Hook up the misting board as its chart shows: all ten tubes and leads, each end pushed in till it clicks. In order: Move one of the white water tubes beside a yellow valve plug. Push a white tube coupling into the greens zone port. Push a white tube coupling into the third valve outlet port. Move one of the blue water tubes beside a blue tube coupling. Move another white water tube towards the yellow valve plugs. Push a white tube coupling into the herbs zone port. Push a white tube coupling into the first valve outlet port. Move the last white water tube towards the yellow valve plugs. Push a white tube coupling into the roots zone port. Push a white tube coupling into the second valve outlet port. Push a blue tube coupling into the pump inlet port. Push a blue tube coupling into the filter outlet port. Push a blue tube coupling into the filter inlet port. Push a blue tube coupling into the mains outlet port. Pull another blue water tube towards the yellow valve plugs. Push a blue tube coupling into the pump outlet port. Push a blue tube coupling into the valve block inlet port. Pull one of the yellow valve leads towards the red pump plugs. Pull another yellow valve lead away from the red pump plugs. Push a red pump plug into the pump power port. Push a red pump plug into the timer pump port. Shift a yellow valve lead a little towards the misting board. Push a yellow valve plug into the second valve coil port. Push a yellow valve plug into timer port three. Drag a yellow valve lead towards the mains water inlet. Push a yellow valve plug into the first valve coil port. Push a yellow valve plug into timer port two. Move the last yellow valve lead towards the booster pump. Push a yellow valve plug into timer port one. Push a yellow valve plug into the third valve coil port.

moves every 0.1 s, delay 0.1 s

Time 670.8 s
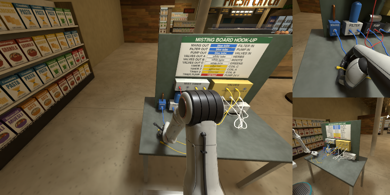C535 R532696400463588529561499579000t524552655i528578657m509563591r486560581l469559574e541548311

R501488500t503522489i502479487m500500499r500501499l500500499
R502487499500496499500t502518491i499483489m500501497r500501497l500501498
R504490496500489498500t502513493i501486492m500501497r500501497l500501498
R506493495499484498500t502511495i499489494
R507494494499482498500t502514493i498487492
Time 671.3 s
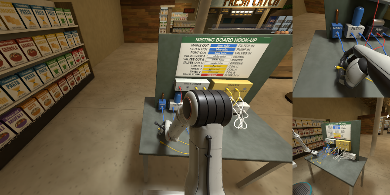C535 R534691399462589524550498587000t523552655i527578657m509564588r486561579l469560571e545545307

R506494494499482498500t503517491i502483490r499500500
R506494494499482498500t504520489i504481488l501500501
R506494495499483498500t503522488i502479486m500500501
R506494494498483498500t504524487i501477485
R508493493498485498500
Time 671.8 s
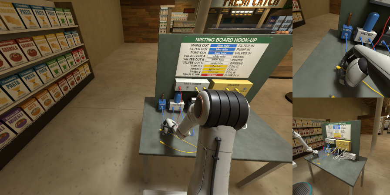C535 R536689396461592509519498598000t523553655i526578658m509564589r485561579l469560572e551544305

R522486492497498498500
R535478489496511498500i505477484
R537467490498516496500
R533458493500517493500
R529453497501518492500
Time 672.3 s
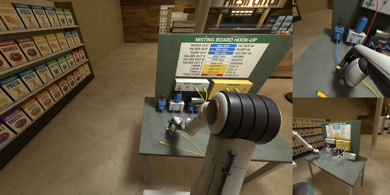C535 R553675392469594511534500594000t523553655i526578658m509564589r485561579l469560572e551536289

R527451500500519492500
R525450505500521492500
R525449510500522493500
R525453515500522495500
R525454521500523496500
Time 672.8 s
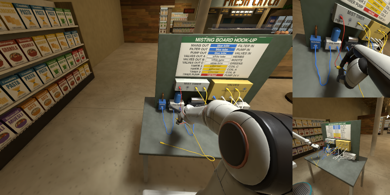C535 R568648396487597522567493574000t523553655i526578658m509564589r485561579l469560572e545532271

R525457527500524498500
R525459531500525499500
R524463536501526500500
R522466540502526501500
R521471543502525503500
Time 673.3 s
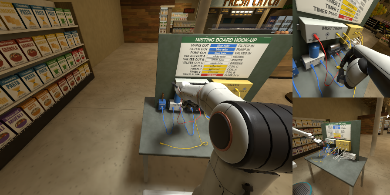C535 R583627414498596527593492535000t523553655i526578658m509564589r485561579l469560572e546535284

R520474544503525504500
R517479541504522504500
R512485537505518503500
R508491529504512502500
R504495522503506501500
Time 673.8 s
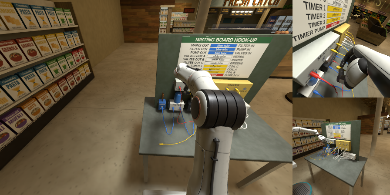C535 R591617435501595533600499499000t523553655i526578658m509564589r485561579l469560572e548546308

R502497512503502500500
R500498503502501500500
Rt504522488i504478485
R500499499t503517490i503482488m500500498r500501499l500500499
Rt502513493i502486491m500501497r500502498l500501498
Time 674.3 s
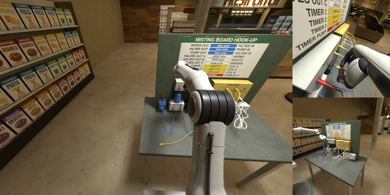C535 R591616438502594535600500496000t523553655i527578658m509564589r485561579l468560572e548547310

Rt502511495i501488493m500500499r500501499l500500499
R500499500
R501499508l501499501
R501499518
R501500518499501500500
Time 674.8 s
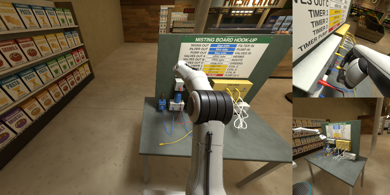C535 R591616443502594535600500496000t523552655i526578658m509564588r485562578l468559571e548550314

R500499513t502514493i503486491m500500501r500500501l501500501
R500498507t503516492i504484490
R501498504
R501499504501499500500t502511495i503488493r500500499
R500499503
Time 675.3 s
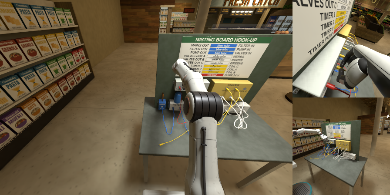C535 R592616447502594534600500496000t523552655i526578658m509564588r486562579l468559572e548555319

R500499502t502513493i503486491
Rt502516492i502484489
Rt503518491i502482488
Rt504520489i502479486
Rt505522488i502477484
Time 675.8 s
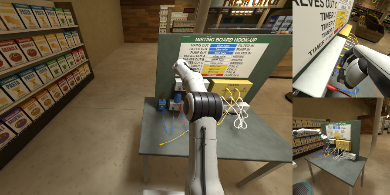C535 R592616448502594534600500496000t522553655i527578658m509564588r486562579l468559572e548555320

Ri504476484
R500499500
R500499502500501500500t505523487
R499498504499502500500
R499498506499502500500
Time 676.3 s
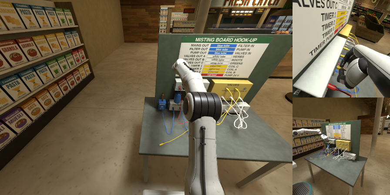C535 R592616449502594534600500494000t522553655i527578658m509564588r486562579l468559572e548557322

R500498507499503500500
R500499507
R499499506499502500500
hold
hold
